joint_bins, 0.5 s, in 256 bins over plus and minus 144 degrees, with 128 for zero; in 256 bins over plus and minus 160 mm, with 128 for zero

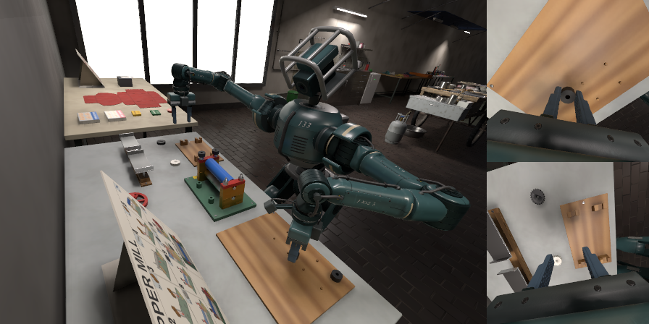R joints 132 66 -115 97 -73 102 -60, 426 -380 159, 0 -1 -100, -100 1 0, 55. L joints 98 73 -93 111 94 -94 -19, 405 353 44, 0 1 -100, -84 -54 0, 26. Torso joints 267. Base. Camera 790 593 522, -53 -70 -48, -82 56 11

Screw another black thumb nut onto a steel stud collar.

128 128 128 128 128 128 128 128 130 116 131 127 132 125 178 0 129 128 128 128
